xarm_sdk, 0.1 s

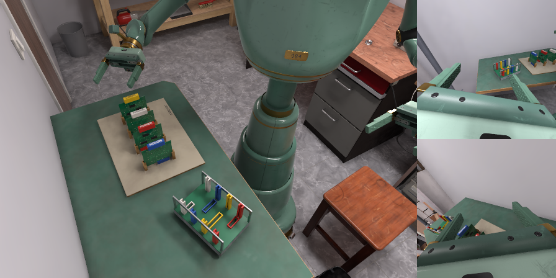R 207 -521 259, 97 -8 -24, -11 -99 -11, 110. L 342 229 322, 61 -78 -15, -76 -53 -37, 110. Base. Camera 837 -99 810, -64 -13 -76, -20 98 0
right.set_servo_cartesian([207.2, -521.2, 259.0, -155.0, -74.6, -30.7])
right.set_gripper_position(850)
left.set_servo_cartesian([341.6, 229.0, 322.1, -112.4, -66.6, -121.1])
left.set_gripper_position(850)
base.move(0.0, 0.0, 0.0)

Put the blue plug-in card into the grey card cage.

right.set_servo_cartesian([206.2, -521.4, 259.0, -154.7, -74.6, -31.0])
left.set_servo_cartesian([341.0, 228.7, 322.2, -112.3, -66.6, -121.1])
base.move(4.9, 1.6, 3.3)
